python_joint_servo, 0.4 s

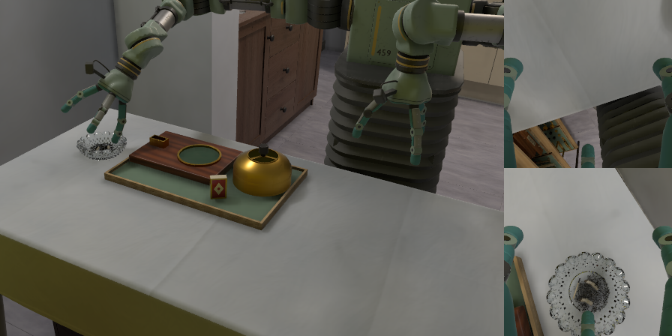R joints 77 91 -91 93 -136 50 -22, 470 -687 836, 57 -35 -74, -76 -55 -33, 142, tips 0 -82 147, 71 41 147, -70 40 147. L joints 103 19 -92 103 -113 108 -41, 451 34 931, 0 0 -100, 0 -100 0, 142, tips 0 82 147, 71 -41 147, -71 -41 147. Torso joints 264. Base. Camera 1477 52 1408, -83 -26 -49, -32 95 4
right.servo_j([1.338, 1.594, -1.591, 1.627, -2.382, 0.875, -0.392])
right.gripper.move(0.142)
right.move_thumb(0.000, -0.082, 0.147)
right.move_index(0.071, 0.041, 0.147)
right.move_middle(-0.070, 0.040, 0.147)
left.servo_j([1.795, 0.337, -1.611, 1.798, -1.965, 1.891, -0.721])
left.gripper.move(0.142)
left.move_thumb(0.000, 0.082, 0.147)
left.move_index(0.071, -0.041, 0.147)
left.move_middle(-0.071, -0.041, 0.147)
torso.move(0.264)
base.move(0.000, 0.000, 0.000)

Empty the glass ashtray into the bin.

right.servo_j([1.335, 1.666, -1.557, 1.749, -2.407, 0.945, -0.388])
right.move_middle(-0.074, 0.042, 0.145)
left.servo_j([1.795, 0.336, -1.611, 1.796, -1.965, 1.891, -0.722])
